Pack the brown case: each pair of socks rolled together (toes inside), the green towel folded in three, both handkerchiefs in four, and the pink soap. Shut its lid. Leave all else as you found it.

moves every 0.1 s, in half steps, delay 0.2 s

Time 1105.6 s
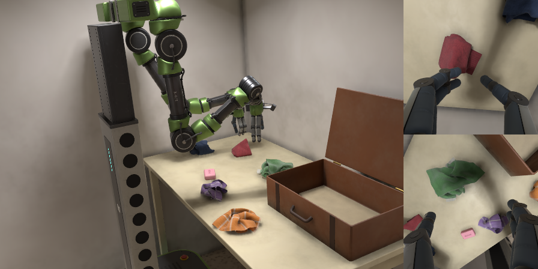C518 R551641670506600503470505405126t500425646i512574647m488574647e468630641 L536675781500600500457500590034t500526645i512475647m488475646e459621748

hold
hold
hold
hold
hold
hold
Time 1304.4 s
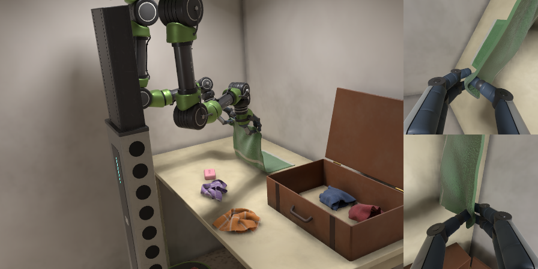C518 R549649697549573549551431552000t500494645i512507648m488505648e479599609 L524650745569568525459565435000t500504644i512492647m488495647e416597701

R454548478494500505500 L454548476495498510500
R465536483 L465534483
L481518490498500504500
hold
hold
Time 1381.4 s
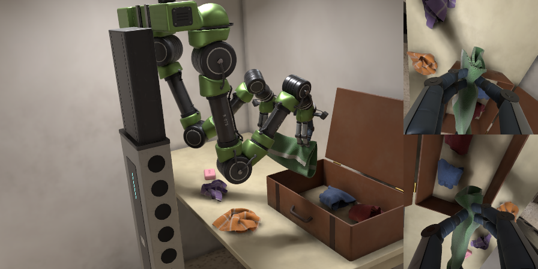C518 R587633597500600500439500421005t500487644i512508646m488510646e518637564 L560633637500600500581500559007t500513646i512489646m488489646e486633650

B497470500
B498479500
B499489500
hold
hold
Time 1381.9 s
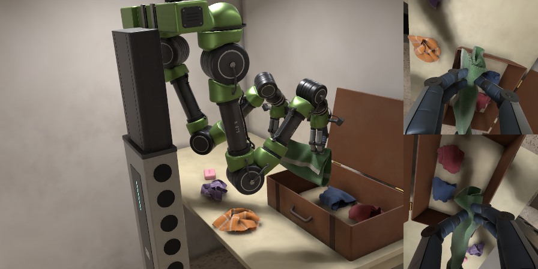C518 R593633581500600500439500421005t500487644i512508646m488510646e523637550 L566633621500600500581500559007t500513646i512489646m488489646e491633636

B500500500
R499498494 L500498494
R507500468500504500500 L514500473500506500500
R512502447500510500500 L526500454500510500500
R518502433500512500500 L535502443500512500500
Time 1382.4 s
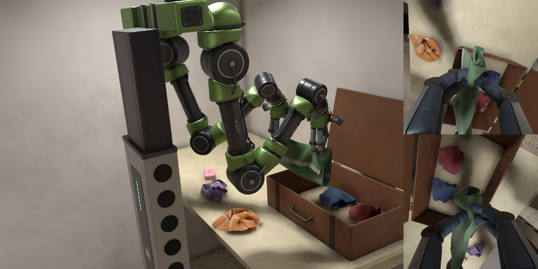C518 R593632581500600500438500421005t500487644i512508646m488510646e522637550 L566633621500600500581500559007t500513646i512489646m488489646e492633635

R520502429500514500500 L537502439500514500500
R520502427500514500500 L539500439500514500500
R520502427500514500500 L539500439500514500500
R518500425498514500500 L539500439498514500500
R518500431498514498500 L537502441498512498500
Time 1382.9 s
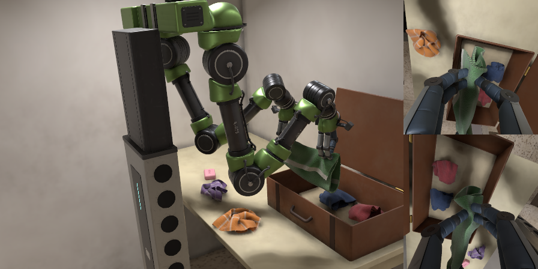C518 R597633567500600500432500427005t500487644i512508646m488510646e523637548 L574633609500600500586500551007t500513646i512489646m488489646e498630630

R512500453 L523502460
R504500474 L512500479500504498500
R499498492
L498498500500502500500
L496498502
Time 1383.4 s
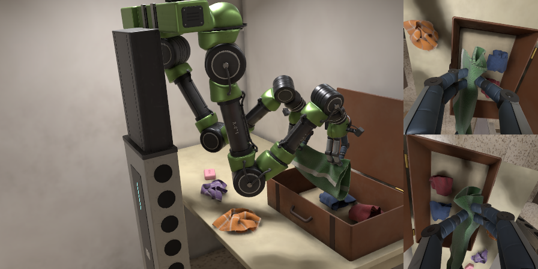C518 R600634557500600500427500432005t500487644i512508646m488510646e524637546 L580634600500600500589500546007t500513645i512489646m488489646e502628626

hold
hold
hold
R496498502 L496496504
hold
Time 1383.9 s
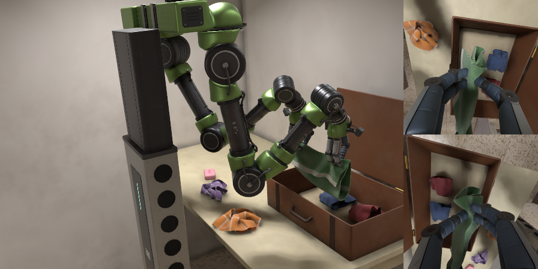C518 R600634557501600499427500432005t500487644i512508646m488510646e524637546 L580634600500600500589500546007t500513645i512489646m488489646e502627626

hold
R498498502
hold
hold
hold
hold
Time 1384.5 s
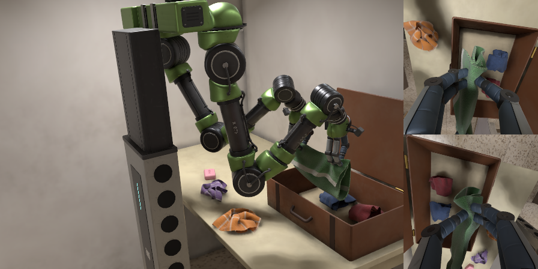C518 R600634557501600499427500432005t500487644i512508646m488510646e524637546 L580634601500600500589500546007t500513645i512489646m488489646e502627626

R496502502500500502500 L498502500
R496520500498500506500 L496520500498500504500
R496540498495500510500 L496542498495500510500
R496558498493500513500 L496558498493500513500
R496564498493500515500 L496566498491500515500
R496566498493500515500 L496568498491500517500
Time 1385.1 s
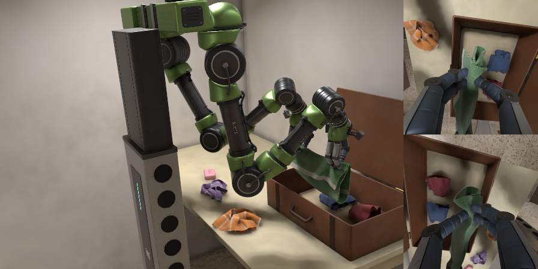C518 R600638557497600498427496432005t500488644i512508646m488511646e523637547 L580637600497600499589503546007t500513645i512489646m488489646e502628627

R494566496493500515500 L494568498491500517500
R494568496491500515500 L494566498491500517500
R494566496491500517500 L494566498491500515500
R494564498491500515500 L494562498491500515500
R494558498493500515500 L492560497493500513500
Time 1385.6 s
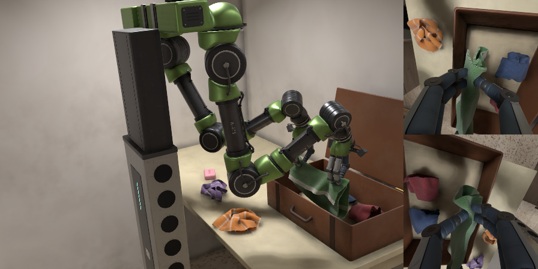C518 R599653555484598492429483432004t500488644i512508646m488511646e520637547 L579653599484598492587518545007t500512645i512488646m488489647e501629630

R492556497493500513500 L492556497493500513500
R492554495493500513500 L492556497493500513500
R492554497493500513500 L492554497493500513500
R492554497493502513500 L492556497493500513500
R496556500 L496556500
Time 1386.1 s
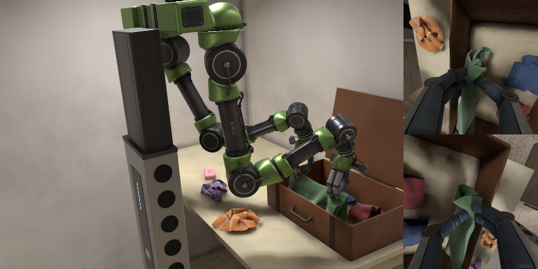C518 R598665555474596486431472433004t500488644i512508646m488511647e520637547 L578665598474596487585529544007t500512645i512488647m488488647e501629631

R500554502 L500554502496500506500
R502540502498500502500 L500538504i500514494
L500522504
hold
hold
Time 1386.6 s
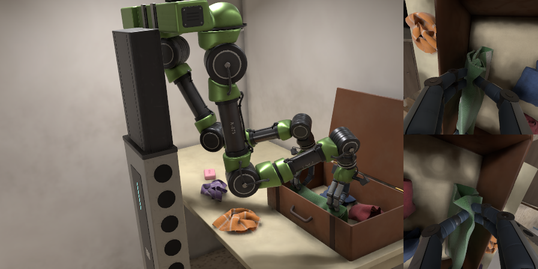C518 R598675554469594484432467435004t500488644i512509647m488511647e519637547 L578674598469594484583535543006t500512645i512488647m488488647e501629632

hold
hold
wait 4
R506504504502500496500 L506502504502500496500
R515508509502500494500 L515508509502500494500
R523514512505500492500 L523512512505500492500
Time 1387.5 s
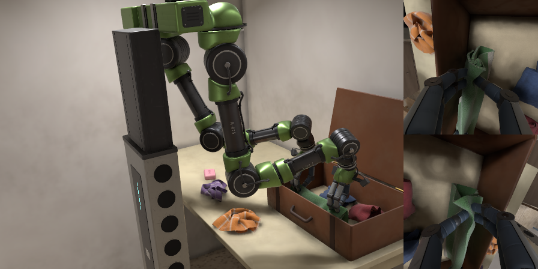C518 R598675555470594484432467435004t500488644i512509647m488511647e519637547 L578675598470594484584534543006t500512645i512488647m488488647e501629632

R527514514505500490500 L525516514505500490500
R527516514505500490500 L527516514505500490500
R527516514505500488500 L527516514505500490500
R525520514505500488500 L525520514505500488500
R523524512507500487500 L525524514505502486500
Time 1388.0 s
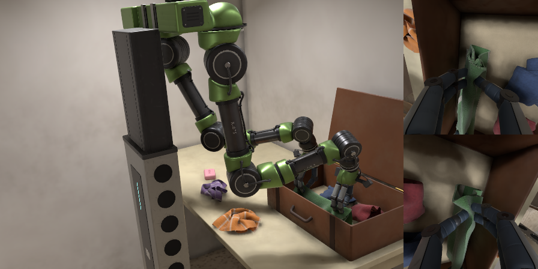C518 R604678557475596487431473433004t500488644i512509646m488511647e521637547 L583678601475596487585528544007t500512645i512488647m488488647e502629632

R523528512507500487500 L523528514507502485500
R523530512507500485500 L523530512507500485500
R525530512507500485500 L523530512507500485500
R523530512507500485500 L523532512507500485500
R519528510507500485500 L519530512507500485500
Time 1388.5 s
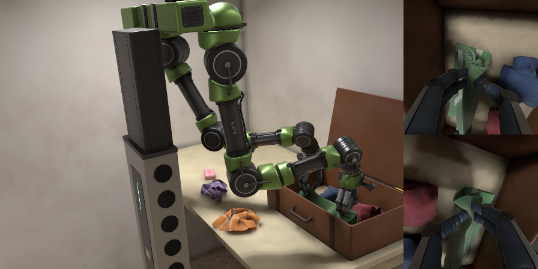C518 R609684560484598491429482432004t500488644i512509646m488511647e520637547 L589684603483598492587519545006t500512645i512488646m488489647e502629632

R515528509507502485500 L515528509507500487500
R513526507507502485500 L511526509507500487500
R511526507507500487500 L511526507507500487500
R512528505505500486500 L511528507505500486500
R510526505505500486500 L509526507505500486500
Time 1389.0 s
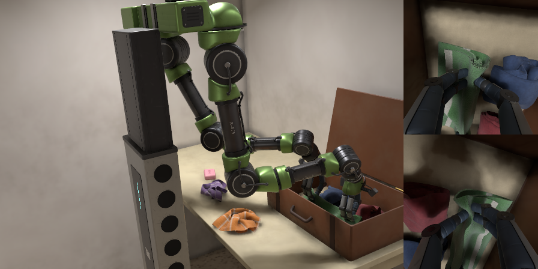C518 R613689562493600496427492432004t500488644i512508646m488511646e518637547 L593689605492600496589509545006t500512645i512489646m488489647e501629632

R508518505 L508518505
hold
hold
hold
hold
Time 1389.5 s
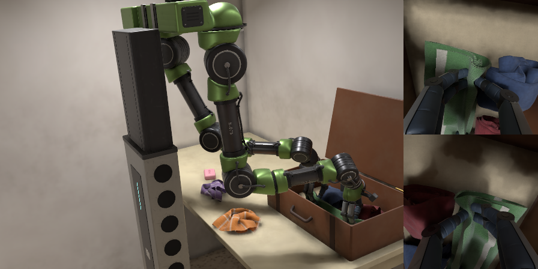C518 R616694563500600499427500432004t500488644i512508646m488510646e516637547 L595694606499600499589501545006t500512645i512489646m488489647e501629632

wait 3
R492500497 L488500497
R488500495 L478502494
R484502495 L471502492
R482502495 L469504489
R481502492 L469502489
